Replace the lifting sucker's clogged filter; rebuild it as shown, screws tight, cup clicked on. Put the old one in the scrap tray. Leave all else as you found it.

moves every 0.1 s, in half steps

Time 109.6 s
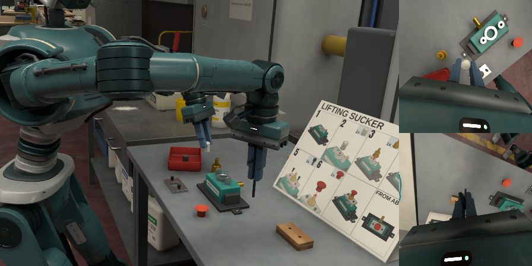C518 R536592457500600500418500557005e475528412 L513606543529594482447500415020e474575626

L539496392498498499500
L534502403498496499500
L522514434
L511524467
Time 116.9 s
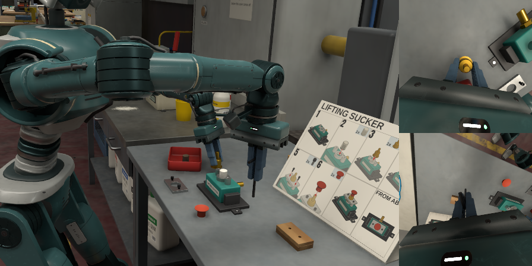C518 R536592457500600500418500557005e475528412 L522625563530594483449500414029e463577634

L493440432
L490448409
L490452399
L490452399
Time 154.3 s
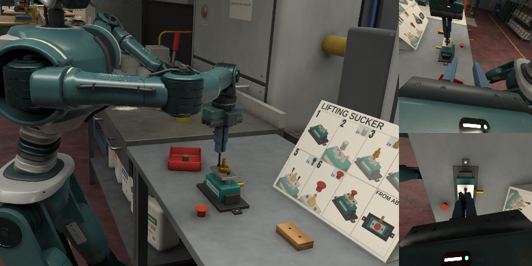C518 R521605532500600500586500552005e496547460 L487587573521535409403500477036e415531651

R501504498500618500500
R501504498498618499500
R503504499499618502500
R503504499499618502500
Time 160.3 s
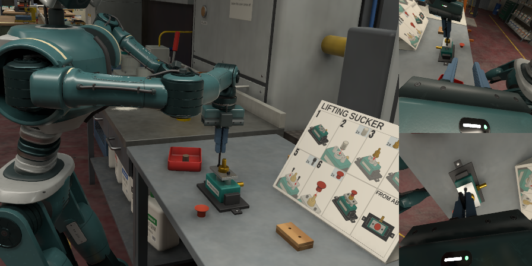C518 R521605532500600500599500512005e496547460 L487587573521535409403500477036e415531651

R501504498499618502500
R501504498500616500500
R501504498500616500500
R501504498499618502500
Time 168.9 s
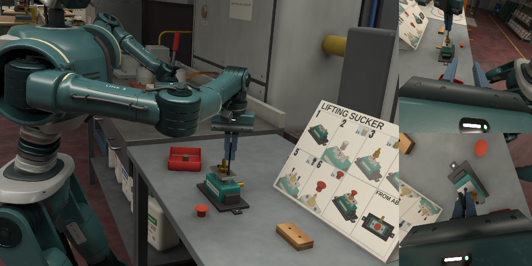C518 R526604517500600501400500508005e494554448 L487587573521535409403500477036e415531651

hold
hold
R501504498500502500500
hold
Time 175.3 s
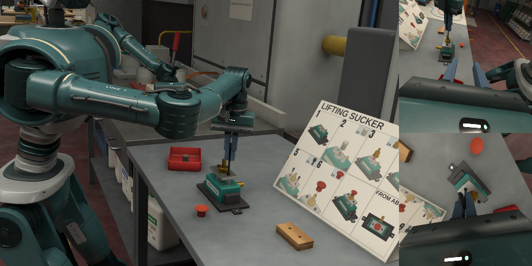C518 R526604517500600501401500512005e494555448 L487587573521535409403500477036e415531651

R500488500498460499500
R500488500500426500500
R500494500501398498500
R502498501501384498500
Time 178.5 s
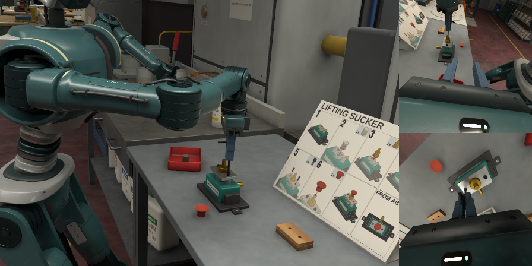C518 R526604517500600500504500600005e494550448 L487587573521535409403500477036e415531651

R500504500499616502500
R500504500499616502500
R502504501499616502500
R502504501499616502500
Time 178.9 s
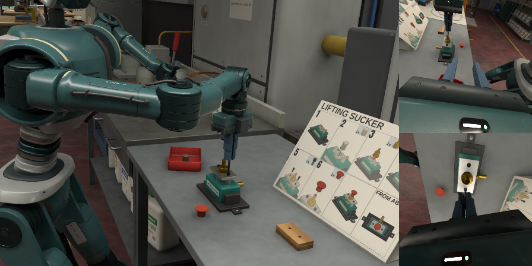C518 R526604517500600500579500561005e495551448 L487587573521535409403500477036e415531651

R500504500499616502500
R500504500500616500500
R500504500499616502500
R502504501499616502500
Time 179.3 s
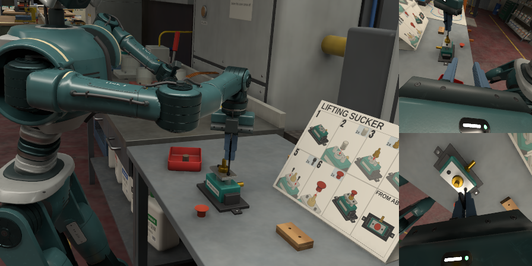C518 R527604517500600500597500477005e495551448 L487587573521535409403500477036e415531651

R500504500499616502500
R501504498499616502500
R501504498499616502500
R501504498499616502500
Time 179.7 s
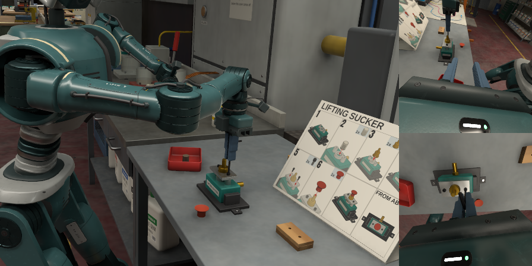C518 R527604517500600500545500410005e494552449 L487587573521535409403500477036e415531651

R501504498499616502500
R501504498499616502500
R501504498499616502500
R501504498499616502500
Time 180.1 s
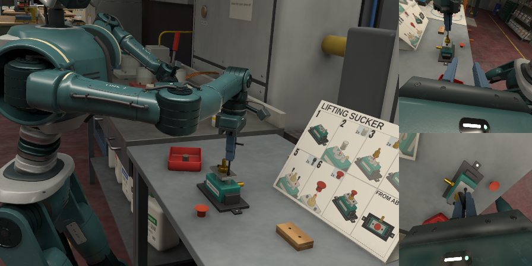C518 R527604517500600501459500409005e494553448 L487587573521535409403500477036e415531651

R499504497499616502500
R498504499499614502500
R498504499497616501500
R498504499499616502500
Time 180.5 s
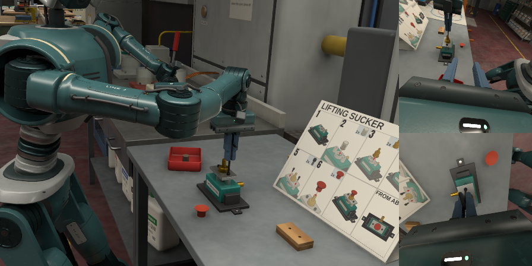C518 R526604517500600500404501473005e494554448 L487587573521535409403500477036e415531651

R499504497499606502500
R501504498499568502500
hold
hold
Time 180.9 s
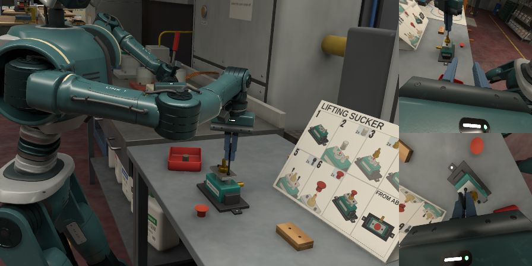C518 R526604517500600500401500514005e494555448 L487587573521535409403500477036e415531651

hold
R501496498500484500500
R501488498500462500500
R500488500500426500500
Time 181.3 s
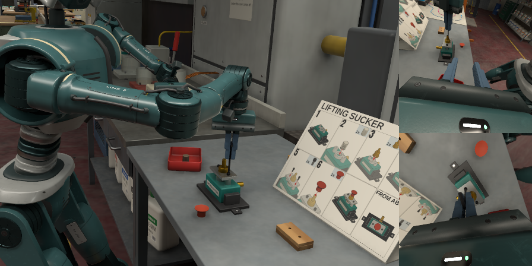C518 R527603517500600500400500493005e494554448 L487587573521535409403500477036e415531651

R500494500499396497500
R502498501501384498500
R502500501501382498500
R501500503501380498500
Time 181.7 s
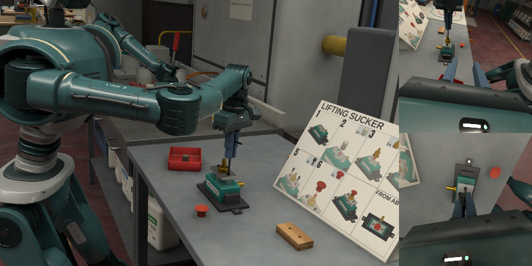C518 R527603517500600500441500419005e494553449 L487587573521535409403500477036e415531651

R499500502501382498500
R500500500501382498500
R502500501501380498500
R501500503501380498500
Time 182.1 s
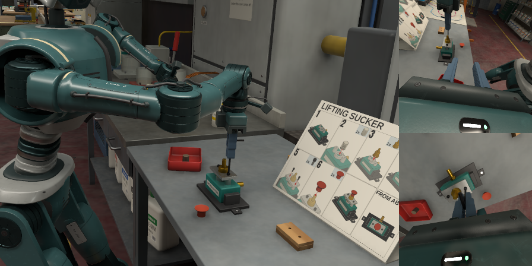C518 R527603517500600500527500404005e494552449 L487587573521535409403500477036e415531651

R499500502501382498500
R500500500501382498500
R500500500500382500500
R499500502500382500500
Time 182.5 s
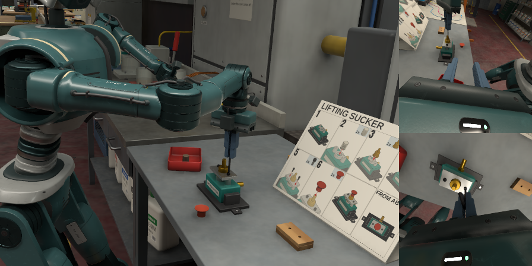C518 R527603517500600500592500461005e495551449 L487587573521535409403500477036e415531651

R497500501501380498500
R497500501501382498500
R500500500501384498500
R500500500501382498500
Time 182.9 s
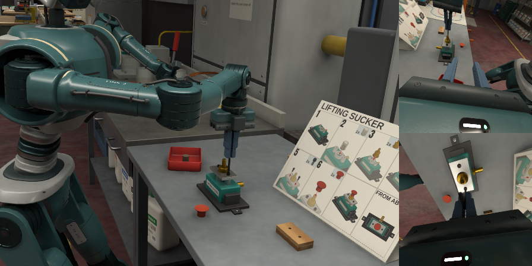C518 R526603518500600500588500548005e495550449 L487587573521535409403500477036e415531651

R498500499500380500500
R498500499500382500500
R501500498501382498500
R501500498501380498500
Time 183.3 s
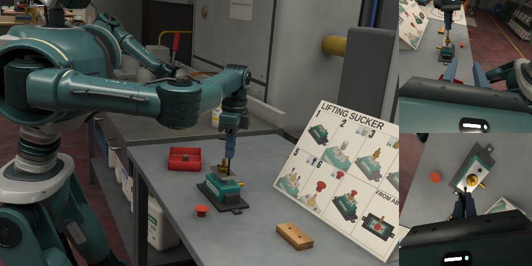C518 R526603517500600500517500599005e495549448 L487587573521535409403500477036e415531651

R498500499501388498500
R498502499500410500500
R501502498500440500500
R502508501500470500500
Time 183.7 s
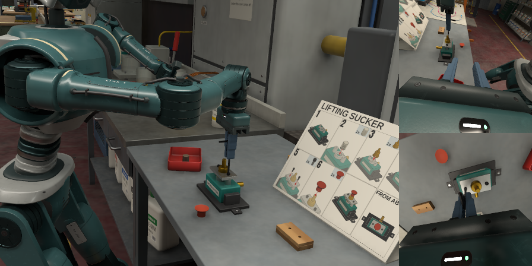C518 R526603517500600500460500591005e495549448 L487587573521535409403500477036e415531651

R500512500
hold
R500502500500508500500
R500502500500550500500
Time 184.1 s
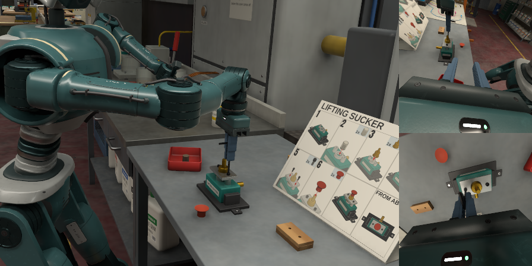C518 R526604517500600500460500592005e495550448 L487587573521535409403500477036e415531651

R500504500499592502500
R499504502499612502500
R499504502499616502500
R500504500499616502500
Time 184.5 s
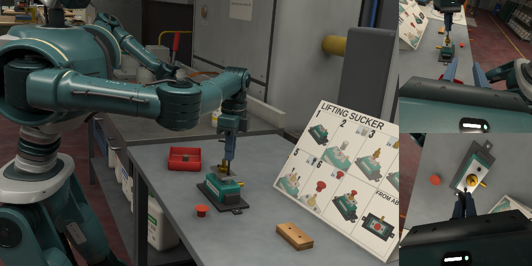C518 R526604517500600500545500589005e495550448 L487587573521535409403500477036e415531651

R500504500499616502500
R500504500499618502500
R500504500499616502500
R500504500499616502500
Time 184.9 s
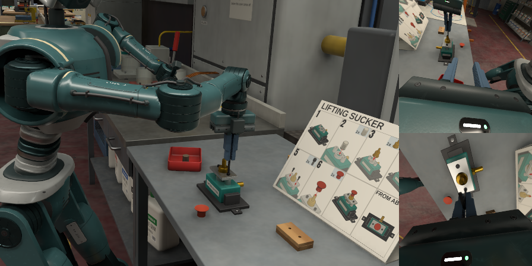C518 R526604518500600500598500521005e495551448 L487587573521535409403500477036e415531651

R500504500499618502500
R500504500499616502500
R500504500499616502500
R501504498499616502500
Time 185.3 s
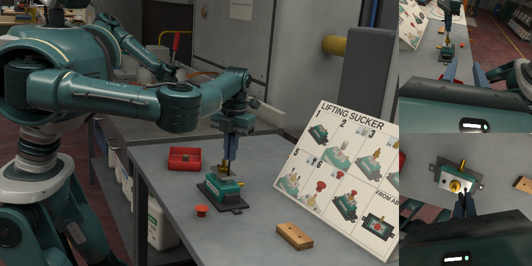C518 R527604517500600500578500438005e494552449 L487587573521535409403500477036e415531651

R501504498499616502500
R501504498499614502500
R501504498499616502500e499516502
R501504498499616502500
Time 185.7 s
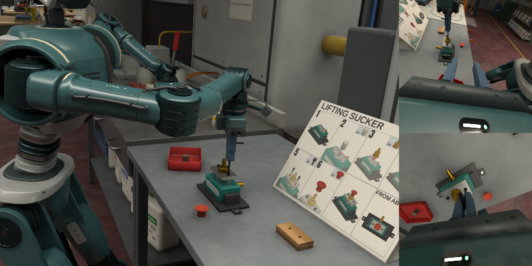C518 R527604517500600500503500400005e494554449 L487587573521535409403500477036e415531651

R501504498499618502500
R499504497499616502500
R499504497499616502500
R499504497499618502500
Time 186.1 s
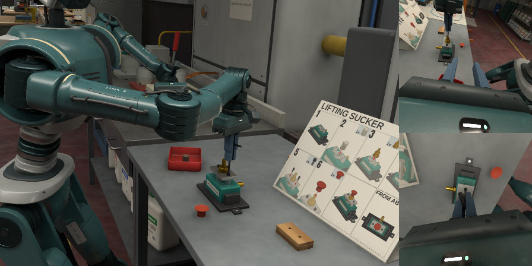C518 R527604517500600501425501434005e494555448 L487587573521535409403500477036e415531651

R498504499499616502500
R498506499499616502500
R498506499498610503500
R501506498499568502500
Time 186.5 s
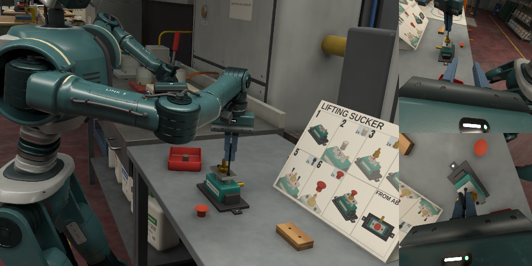C518 R526604517500600501400500503005e494557448 L487587573521535409403500477036e415531651

R501506498499524502500
hold
hold
R501496498498482499500
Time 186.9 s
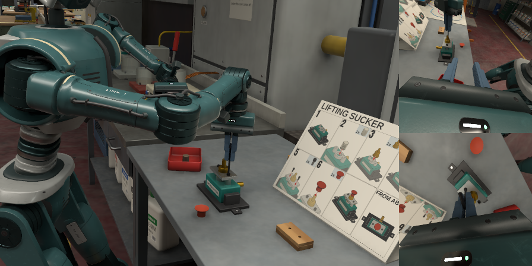C518 R527604517500600501401500513005e494557449 L487587573521535409403500477036e415531651

R501488498498460499500
R501488498500426500500
R500494500501398498500
R502498501501384498500
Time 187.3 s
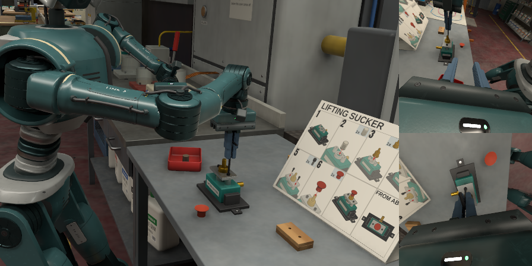C518 R527603517500600500412500453005e494555449 L487587573521535409403500477036e415531651

R501500503501382498500
R501500503501382498500
R499500502501382498500
R500500500501382498500
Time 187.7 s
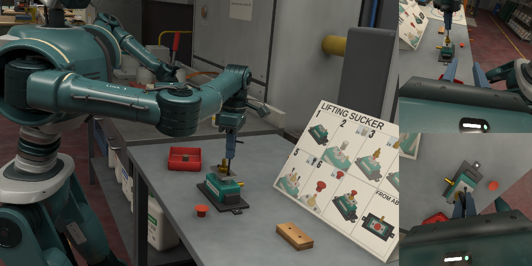C518 R527603517500600500482500402005e494554449 L487587573521535409403500477036e415531651

R502500501501382498500
R502500501501382498500
R499500502500380500500
R497500501500380500500
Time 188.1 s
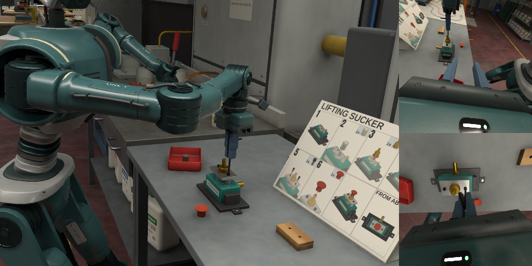C518 R527603517500600500557500418005e495552449 L487587573521535409403500477036e415531651

R499500502501382498500
R500500500501380498500
R500500500501380498500
R500500500501382498500
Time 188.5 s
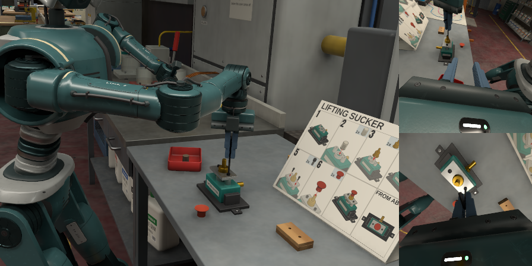C518 R527603518500600500600500494005e495551449 L487587573521535409403500477036e415531651

R498500499500382500500
R498500499500380500500
R499500502501382498500
R500500500501382498500
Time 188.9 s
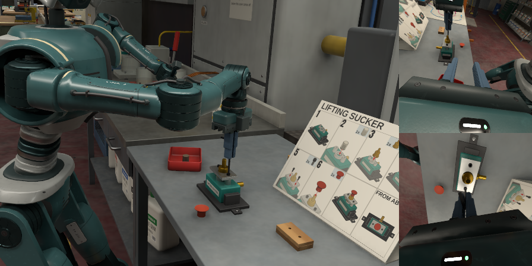C518 R526603518500600500558500581005e495550448 L487587573521535409403500477036e415531651

R498500499500382500500
R498500499500382500500
R500500500501386498500
R501500498501410498500
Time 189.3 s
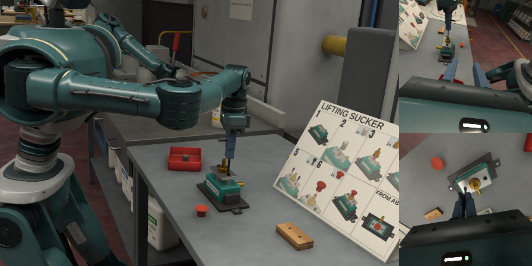C518 R526603517500600500477500597005e495550448 L487587573521535409403500477036e415531651

R501502498500440500500
R500508500500470500500
R500512500500490500500
R500508500
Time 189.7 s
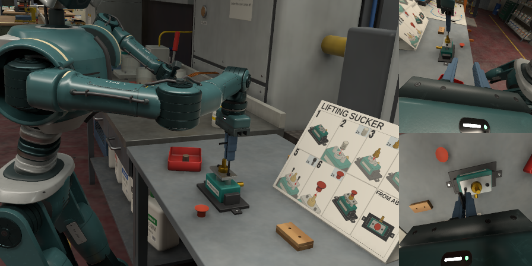C518 R526605517500600500458500591005e495550448 L487587573521535409403500477036e415531651

R500504500500508500500
R500502500500548500500
R500502500499592502500
R500502500499612502500
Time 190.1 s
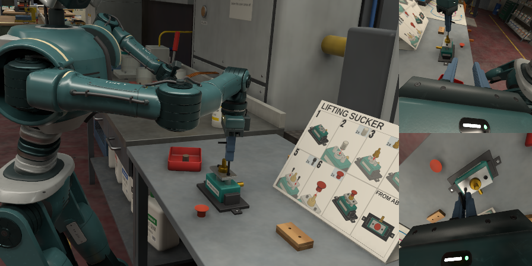C518 R526605517500600500504500600005e495551448 L487587573521535409403500477036e415531651

R500502500499614502500
R500502500499612502500
R500502500499614502500
R502502501499614502500
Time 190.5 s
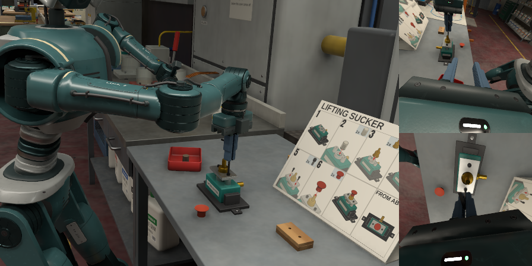C518 R526605517500600500578500563005e494551448 L487587573521535409403500477036e415531651

R502502501499614502500
R500502500499614502500
R500502500498614499500
R500504500499614502500
